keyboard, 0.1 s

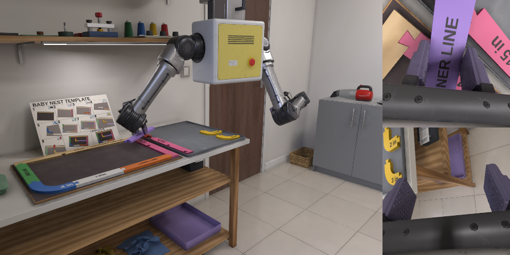R 529 384 1762, -72 55 41, 67 42 61, 94. L -293 442 1583, 19 89 42, 96 -7 -28, 43. Base. Camera 513, 0 26 97, 100 1 0

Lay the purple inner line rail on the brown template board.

L> a10 s24 e4 x10
